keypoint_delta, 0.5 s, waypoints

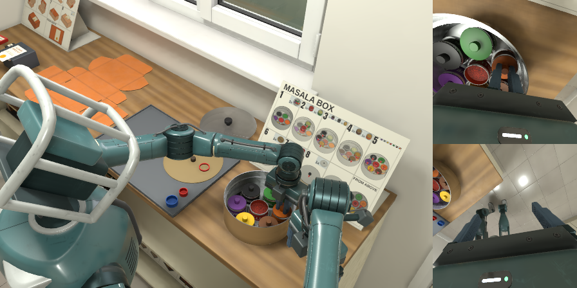R 183 745 438, 0 100 0, 43 0 -90, 110. L 193 975 761, 1 100 0, 74 0 -68, 15. Base. Camera 1035, 0 69 73, 100 0 0

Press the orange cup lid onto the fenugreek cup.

R500500500 L501500501508500489488500507 B500500500
